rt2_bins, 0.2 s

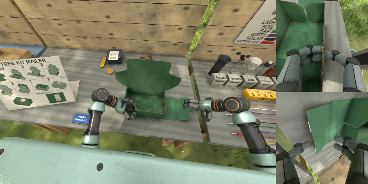R 451 -269 55, 31 47 -82, 1 87 50, 59, tips 0 -38 137, 12 38 138, -12 38 138. L 379 50 53, 1 -75 -66, -100 -1 -1, 0, tips 0 10 128, 12 -5 130, -12 -6 129. Base. Head 7 56. Camera 119 6 661, 55 7 -83, 12 -99 0

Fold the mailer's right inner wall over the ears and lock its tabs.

0 129 133 124 131 127 128 135 128 128 128 128 128 128 128 128 128 128 128 128 128 128 128 255 128 128 128 128 128 128 128 128 128 128 128 128 128 128
